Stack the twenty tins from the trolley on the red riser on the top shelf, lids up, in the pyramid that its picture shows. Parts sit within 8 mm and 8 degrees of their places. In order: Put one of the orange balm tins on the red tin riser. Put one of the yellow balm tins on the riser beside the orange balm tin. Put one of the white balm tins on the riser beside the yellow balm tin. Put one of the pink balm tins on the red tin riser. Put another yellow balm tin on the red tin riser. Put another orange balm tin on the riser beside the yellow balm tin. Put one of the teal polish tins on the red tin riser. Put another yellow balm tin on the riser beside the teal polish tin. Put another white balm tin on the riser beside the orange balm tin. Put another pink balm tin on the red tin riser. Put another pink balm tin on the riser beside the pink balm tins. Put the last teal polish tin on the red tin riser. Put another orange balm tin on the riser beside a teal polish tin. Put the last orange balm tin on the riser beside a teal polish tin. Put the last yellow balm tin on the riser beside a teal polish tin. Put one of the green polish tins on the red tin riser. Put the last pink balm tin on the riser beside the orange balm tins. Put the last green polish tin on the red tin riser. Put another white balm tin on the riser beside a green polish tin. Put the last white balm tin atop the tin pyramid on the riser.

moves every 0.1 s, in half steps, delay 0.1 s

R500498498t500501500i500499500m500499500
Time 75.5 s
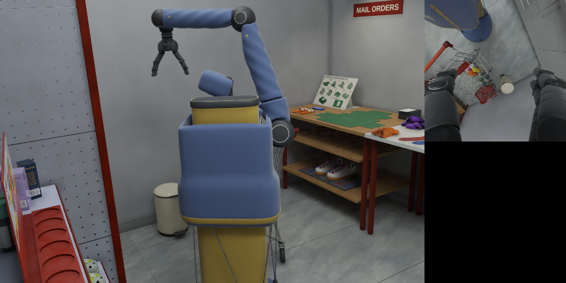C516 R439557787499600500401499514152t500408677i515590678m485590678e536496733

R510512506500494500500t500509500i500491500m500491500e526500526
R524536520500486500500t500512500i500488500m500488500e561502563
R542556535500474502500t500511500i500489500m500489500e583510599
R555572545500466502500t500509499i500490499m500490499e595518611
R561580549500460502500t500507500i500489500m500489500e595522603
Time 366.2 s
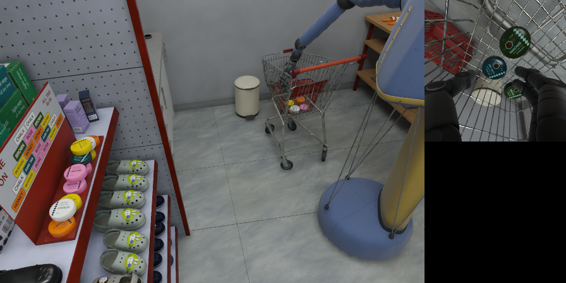C540 R631801798483595527432509427079t500448677i515550678m485549678e698633729

R506532504501508502500
R501530504501506502500
R499524503
R499516503
R501508497
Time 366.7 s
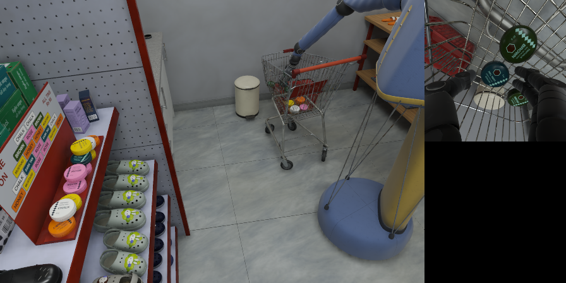C540 R631809800483594528428508431079t500448677i515550678m485549678e696642726

R501500497
hold
hold
Rt500505500i500495500m500495500
hold
Rt500505500i500495500m500495500
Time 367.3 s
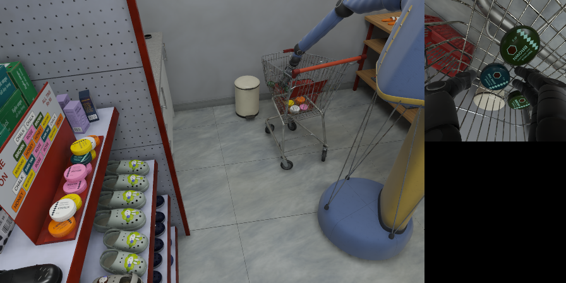C540 R631811800483594529428508431073t500452677i515547678m485546678e695644725

Rt500505500i500495500m500495500
Rt500505500i500495500m500495500
Rt500505500i500495500m500495500
Rt500505500i500495500m500499500
Rt500500499i500495500
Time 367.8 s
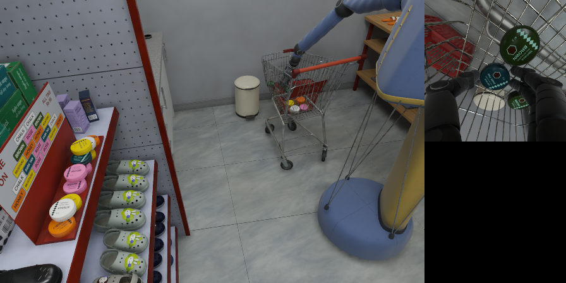C540 R631811800483594529428508431063t500457677i515541678m485542678e695644725

Rt500499500i500495500
Ri500495500
Ri500495500
Ri500495500
Rt500503500i500499500m500498500
Rt500508498i500496499m500495499
Rt500513497i500493498m500491498
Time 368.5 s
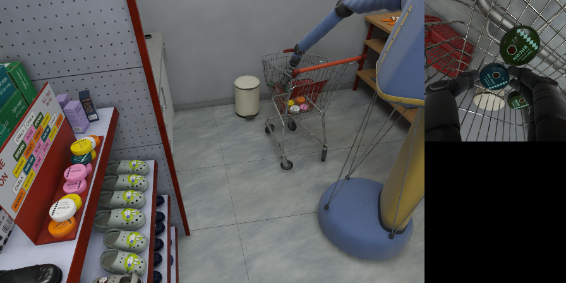C540 R631811800483594529428508431059t500457677i515534678m485542678e695644725

Rt500513498i500492498
R501486497t500512498i500491498m500490499
R502468495t500512498
R503446492
R506426487m500489498
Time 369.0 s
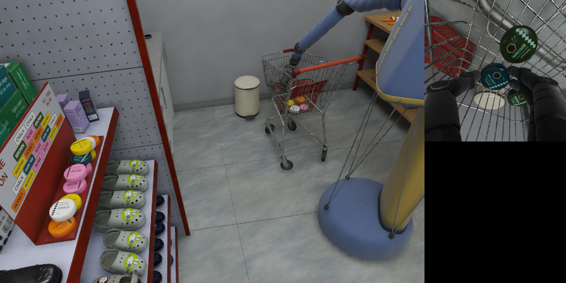C540 R631807799483594529428508431057t500459676i515534678m485541678e697641726

R503404486e534434525
R499388486
R494378485
R490376487497498499500
R489374487497494497500
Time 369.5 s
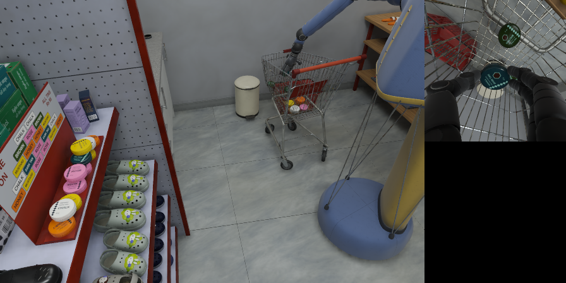C540 R630780796483594529428508431057t500458676i515533678m485541678e711622733

R489374489498490494500e532442509
R490372487498488494500e531444507
R489370483498486494500e532446505
R492374475497484493500
R492374469497482493500
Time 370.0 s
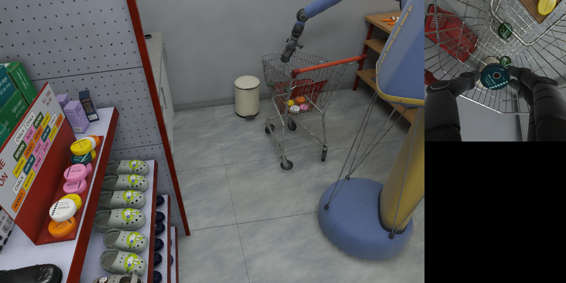C540 R627744791484595525438510423057t500458676i515533678m485541678e727602735

R494380457498482494500
R492386447498482494500
R488390436497480493500
R484394427495480493500
R483398419495480493500e504474499
